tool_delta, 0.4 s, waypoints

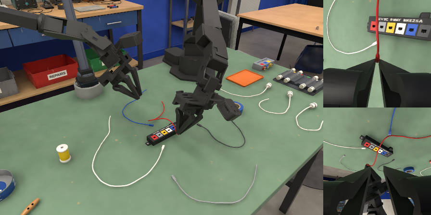R -61 332 560, 63 75 -17, 21 4 98, 20. L 57 406 489, -38 90 -21, 64 42 65, 5. Camera 1268, 1 56 83, 100 -1 0

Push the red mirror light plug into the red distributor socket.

R500500500500500500501 L559477484505546453495
